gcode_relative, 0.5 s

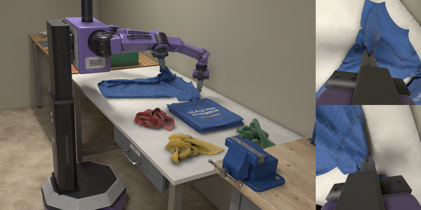R 672 -204 850, -1 0 -100, 91 -42 -1, 3. L 582 128 908, 22 -3 -97, 45 -88 13, 4. Base. Camera -436 -1926 1546, 41 84 -37, 91 -42 5

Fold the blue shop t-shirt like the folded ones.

T1 G91 G1 X0.0 Y0.0 Z0.0 A0.0 B0.0 C0.0 S5.7
T2 G91 G1 X-10.4 Y50.3 Z2.5 A4.3 B3.6 C-16.1 S0.0
